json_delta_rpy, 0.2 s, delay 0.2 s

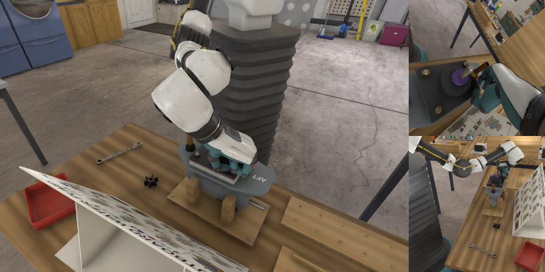R 510 -399 194, 0 0 -100, 35 94 0, 2, tips 18 35 106, 18 60 107, 7 43 69, -10 40 61, -21 40 56. Base. Camera 797 -609 562, -71 35 -61, 44 90 1

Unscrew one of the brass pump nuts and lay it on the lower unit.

{"arm": {"position": {"x": 0.7, "y": -1.3, "z": -1.2}, "rotation": {"roll": 0.0, "pitch": 0.0, "yaw": -9.2}, "grip": 0.06, "thumb": {"thumb_x": -0.1, "thumb_y": -5.2, "thumb_z": 1.1}, "index": {"index_x": -1.0, "index_y": 4.9, "index_z": 0.9}}}
